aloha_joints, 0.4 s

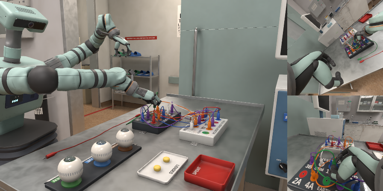R joints 108 21 -81 66 -149 63 -74, 688 136 949, 26 62 -74, 92 -39 0, 1, tips 15 30 90, 15 50 91, 6 38 53. L joints 124 98 -72 113 130 -104 78, 480 303 1141, -1 0 -100, -100 0 1, 11, tips 14 -23 91, 14 -56 92, 5 -36 62. Torso joints 156. Base. Camera 907 -773 1194, -28 94 -21, 96 28 0
[2.167, 1.715, -1.248, 1.980, 2.261, -1.814, 1.360, 0.13, 0.014, -0.023, 0.091, 0.014, -0.056, 0.092, 0.005, -0.036, 0.062, 1.878, 0.369, -1.413, 1.154, -2.595, 1.096, -1.286, 0.01, 0.015, 0.030, 0.090, 0.015, 0.050, 0.091, 0.006, 0.038, 0.053, 0.156, 0.000, 0.000, 0.000]

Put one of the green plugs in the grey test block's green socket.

[2.167, 1.715, -1.248, 1.979, 2.262, -1.815, 1.359, 0.14, 0.014, -0.022, 0.090, 0.014, -0.056, 0.092, 0.005, -0.036, 0.061, 1.869, 0.365, -1.420, 1.154, -2.608, 1.086, -1.268, 0.00, 0.015, 0.038, 0.086, 0.017, 0.041, 0.086, 0.006, 0.039, 0.052, 0.155, 0.000, 0.000, 0.000]
